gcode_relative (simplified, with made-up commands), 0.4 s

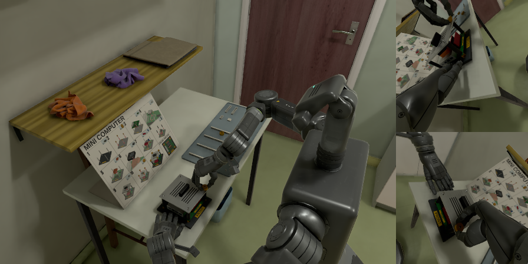R 390 -23 99, 0 0 -100, 83 55 1, 14, tips 12 31 124, 25 59 126, 6 60 125, -10 43 56, -22 42 51. L 426 194 -10, 20 0 -98, -35 93 -7, 30, tips 55 -104 74, 27 -144 97, 4 -154 102, -18 -145 97, -40 -123 85. Base. Camera 43 653 990, 37 -67 -64, -87 -49 0

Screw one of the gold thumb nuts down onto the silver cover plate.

T1 G91 G1 X-0.4 Y0.5 Z-0.7 A-0.2 B0.4 C-6.8 S0.0
T1 M100 (thumb) 1.3 0.0 0.0
T2 G91 G1 X-0.2 Y-0.3 Z0.2 A0.0 B0.0 C0.0 S14.6
T2 M100 (index) -0.1 1.8 1.3
